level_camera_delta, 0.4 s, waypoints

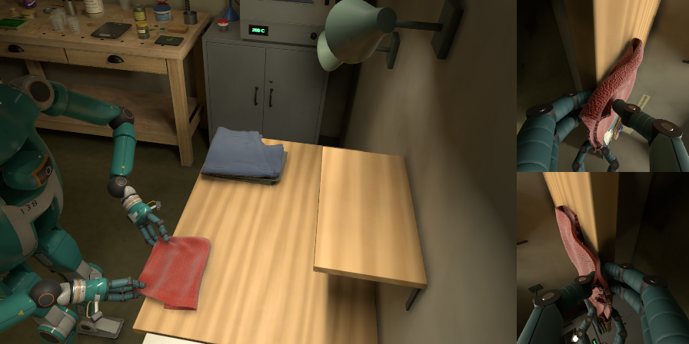R -313 976 594, 86 39 33, -44 90 8, 2, tips 0 -10 144, 12 9 145, -12 10 145. L -274 968 753, 68 39 -62, 43 -90 -10, 23, tips 0 20 145, 12 -19 146, -12 -19 146. Base. Camera 1783, 2 66 75, 100 -3 0

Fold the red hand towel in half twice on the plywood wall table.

R500500500500500500498t500524485i500481490m500481490 L500504494500500500477t500473488i500522491m500523491
